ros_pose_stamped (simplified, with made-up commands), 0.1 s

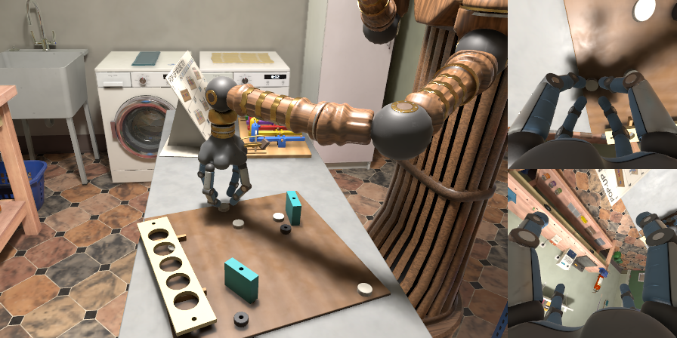R 774 -204 614, 57 3 -82, -1 100 3, 195, tips 0 -110 179, 109 0 179, 0 109 179, -109 0 179. L 735 179 51, 0 0 -100, -71 71 0, 41, tips 0 30 179, 30 0 179, 0 -30 179, -30 0 178. Base. Camera 897 1077 611, -23 -85 -46, -97 25 3
right_pose: {position: {x: 0.7736, y: -0.2040, z: 0.6144}, orientation: {x: 0.001, y: 0.954, z: 0.016, w: 0.300}}
right_gripper: {position: 0.1954}
right_thumb: {thumb_x: 0.0000, thumb_y: -0.1096, thumb_z: 0.1789}
right_index: {index_x: 0.1094, index_y: 0.0000, index_z: 0.1790}
right_middle: {middle_x: 0.0000, middle_y: 0.1094, middle_z: 0.1790}
right_ring: {ring_x: -0.1094, ring_y: 0.0000, ring_z: 0.1790}
left_pose: {position: {x: 0.7348, y: 0.1785, z: 0.0514}, orientation: {x: -0.383, y: 0.924, z: 0.000, w: 0.001}}
left_gripper: {position: 0.0410}
left_thumb: {thumb_x: 0.0000, thumb_y: 0.0305, thumb_z: 0.1788}
left_index: {index_x: 0.0300, index_y: 0.0002, index_z: 0.1789}
left_middle: {middle_x: -0.0002, middle_y: -0.0301, middle_z: 0.1789}
left_ring: {ring_x: -0.0304, ring_y: 0.0003, ring_z: 0.1785}
base: {forward: 0.0000, left: 0.0000, turn_left: 0.000}

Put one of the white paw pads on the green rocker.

right_pose: {position: {x: 0.7735, y: -0.2042, z: 0.6144}, orientation: {x: 0.001, y: 0.954, z: 0.016, w: 0.300}}
left_pose: {position: {x: 0.7346, y: 0.1779, z: 0.0325}, orientation: {x: -0.383, y: 0.924, z: 0.000, w: 0.001}}
left_gripper: {position: 0.0396}
left_thumb: {thumb_x: 0.0000, thumb_y: 0.0280, thumb_z: 0.1788}
left_index: {index_x: 0.0276, index_y: 0.0002, index_z: 0.1789}
left_middle: {middle_x: -0.0002, middle_y: -0.0277, middle_z: 0.1788}
left_ring: {ring_x: -0.0284, ring_y: 0.0003, ring_z: 0.1784}
base: {forward: 0.0000, left: -0.0002, turn_left: 0.000}
